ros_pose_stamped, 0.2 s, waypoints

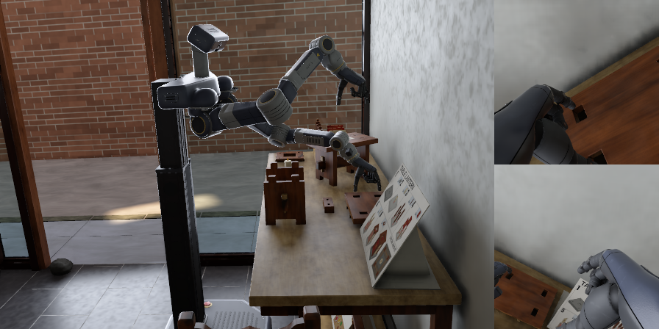R 605 -113 1286, -1 20 -98, 100 2 -1, 59, tips 15 -4 125, 15 97 126, 6 44 74, -10 40 66, -22 39 59. L 690 107 873, 0 -14 -99, -100 -2 1, 59, tips 15 4 125, 15 -97 126, 6 -44 74, -10 -40 66, -22 -39 60. Base. Camera 420 -1870 1565, -12 95 -28, 99 10 -6
right_pose: {position: {x: 0.6054, y: -0.1131, z: 1.2859}, orientation: {x: -0.698, y: -0.709, z: -0.067, w: 0.075}}
right_gripper: {position: 0.0594}
right_thumb: {thumb_x: 0.0149, thumb_y: -0.0039, thumb_z: 0.1245}
right_index: {index_x: 0.0152, index_y: 0.0975, index_z: 0.1258}
right_middle: {middle_x: 0.0064, middle_y: 0.0436, middle_z: 0.0741}
right_ring: {ring_x: -0.0101, ring_y: 0.0400, ring_z: 0.0659}
right_little: {little_x: -0.0216, little_y: 0.0391, little_z: 0.0595}
left_pose: {position: {x: 0.6896, y: 0.1066, z: 0.8729}, orientation: {x: 0.714, y: -0.697, z: 0.048, w: 0.052}}
left_gripper: {position: 0.0590}
left_thumb: {thumb_x: 0.0153, thumb_y: 0.0036, thumb_z: 0.1247}
left_index: {index_x: 0.0150, index_y: -0.0971, index_z: 0.1256}
left_middle: {middle_x: 0.0065, middle_y: -0.0438, middle_z: 0.0738}
left_ring: {ring_x: -0.0100, ring_y: -0.0398, ring_z: 0.0660}
left_little: {little_x: -0.0217, little_y: -0.0391, little_z: 0.0595}
base: {forward: 0.0000, left: 0.0000, turn_left: 0.000}

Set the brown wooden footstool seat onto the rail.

right_pose: {position: {x: 0.6870, y: -0.0869, z: 1.2501}, orientation: {x: -0.699, y: -0.710, z: -0.062, w: 0.064}}
right_gripper: {position: 0.0597}
right_thumb: {thumb_x: 0.0150, thumb_y: -0.0045, thumb_z: 0.1247}
right_index: {index_x: 0.0152, index_y: 0.0978, index_z: 0.1257}
right_middle: {middle_x: 0.0064, middle_y: 0.0436, middle_z: 0.0742}
right_ring: {ring_x: -0.0102, ring_y: 0.0399, ring_z: 0.0650}
right_little: {little_x: -0.0210, little_y: 0.0392, little_z: 0.0582}
left_pose: {position: {x: 0.6907, y: 0.1064, z: 0.8737}, orientation: {x: 0.712, y: -0.698, z: 0.052, w: 0.051}}
left_gripper: {position: 0.0586}
left_thumb: {thumb_x: 0.0154, thumb_y: 0.0035, thumb_z: 0.1247}
left_index: {index_x: 0.0151, index_y: -0.0972, index_z: 0.1255}
left_middle: {middle_x: 0.0065, middle_y: -0.0431, middle_z: 0.0728}
left_ring: {ring_x: -0.0101, ring_y: -0.0398, ring_z: 0.0658}
left_little: {little_x: -0.0215, little_y: -0.0391, little_z: 0.0595}
base: {forward: 0.0002, left: -0.0002, turn_left: 0.000}
